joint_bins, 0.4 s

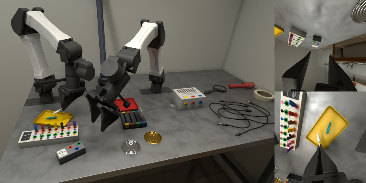R joints 45 -12 130 62 98 -70, 240 -208 64, 9 -10 -99, -90 -43 -4, 2. L joints 42 27 84 25 74 -16, 429 -76 102, 31 -64 -70, 90 44 0, 58. Camera 940 -115 515, -83 28 -48, 29 96 6

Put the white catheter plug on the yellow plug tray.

128 129 129 127 128 128 0 128 128 130 128 128 128 196
